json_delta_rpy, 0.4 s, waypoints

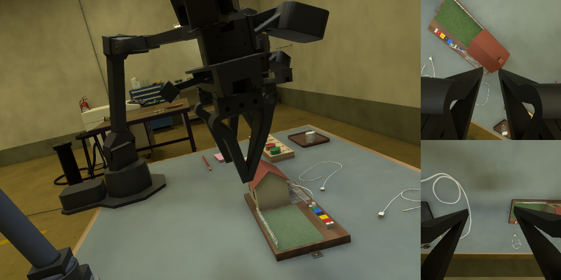R 264 -111 1007, 2 1 -100, 2 100 1, 66. L 385 164 972, -8 -3 -100, -55 83 2, 22. Camera 196 -403 1109, 14 96 -24, 96 -20 -22

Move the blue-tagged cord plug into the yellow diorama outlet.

{"left": {"position": {"x": 28.0, "y": -58.1, "z": -43.7}, "rotation": {"roll": 0.2, "pitch": 1.6, "yaw": 25.4}}}
